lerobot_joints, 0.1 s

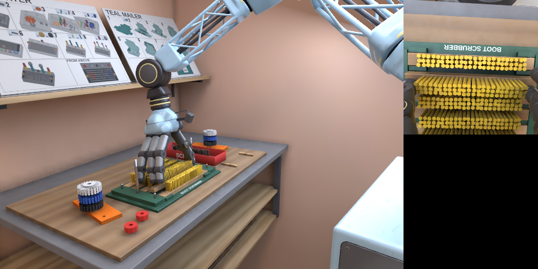R joints 30 50 46 95 -36 65 -71, 711 -1 68, -21 -2 -98, -16 99 2, 152, tips 0 -91 176, 30 94 175, 0 89 176, -30 108 169. Torso joints 495. Camera 67 575 376, 66 -72 -24, -74 -67 -2
{"j1.pos": 30.3, "j2.pos": 49.6, "j3.pos": 45.6, "j4.pos": 95.3, "j5.pos": -36.5, "j6.pos": 64.8, "j7.pos": -71.0, "grip.pos": 100, "thumb_x.pos": 0.0, "thumb_y.pos": -90.8, "thumb_z.pos": 176.3, "index_x.pos": 30.3, "index_y.pos": 94.0, "index_z.pos": 174.8, "middle_x.pos": 0.0, "middle_y.pos": 88.8, "middle_z.pos": 176.2, "ring_x.pos": -30.3, "ring_y.pos": 108.0, "ring_z.pos": 168.8, "t1.pos": 495.3}

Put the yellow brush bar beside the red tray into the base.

{"j1.pos": 30.0, "j2.pos": 49.7, "j3.pos": 45.4, "j4.pos": 95.2, "j5.pos": -36.8, "j6.pos": 64.5, "j7.pos": -70.7, "grip.pos": 93, "thumb_x.pos": 0.0, "thumb_y.pos": -79.3, "thumb_z.pos": 181.4, "index_x.pos": 30.3, "index_y.pos": 93.5, "index_z.pos": 174.7, "middle_x.pos": 0.0, "middle_y.pos": 70.1, "middle_z.pos": 181.4, "ring_x.pos": -30.3, "ring_y.pos": 107.7, "ring_z.pos": 169.0, "t1.pos": 495.3}
